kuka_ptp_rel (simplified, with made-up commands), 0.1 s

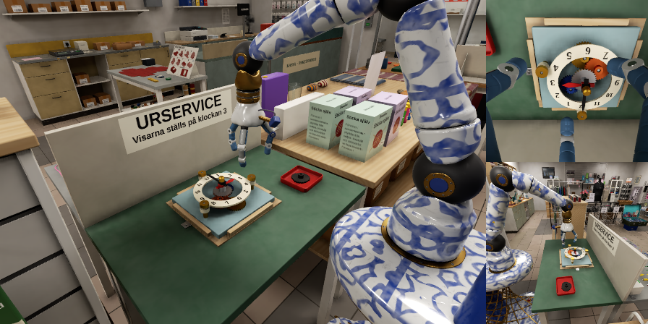R joints 1 19 17 100 -6 61 -42, 493 103 195, 1 1 -100, 49 87 1, 95, tips 0 -56 147, 48 28 147, -48 28 147. Torso joints 524. Base. Camera 11 580 549, 63 -60 -49, -70 -72 -2

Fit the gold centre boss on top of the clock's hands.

PTP_REL {A1 1.46, A2 -4.07, A3 -0.12, A4 3.14, A5 1.36, A6 0.73, A7 -2.00}
GRIP(95.7)
